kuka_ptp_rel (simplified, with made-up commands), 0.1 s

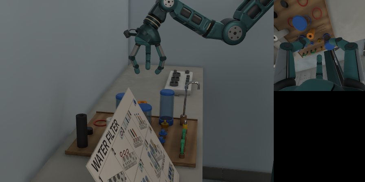R joints -76 33 86 14 -83 160, 186 516 233, 0 -1 -100, 14 -99 1, 64, tips 0 -40 153, 35 20 152, -35 20 152. Torso joints 818. Base. Camera -977 951 554, 90 -31 -31, -32 -95 1

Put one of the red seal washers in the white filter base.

PTP_REL {A1 -0.09, A2 0.02, A3 -0.03, A4 -0.08, A5 0.03, A6 0.06}
GRIP(64.2)
SET_base({forward 11.0, left -0.1, turn_left -0.74})
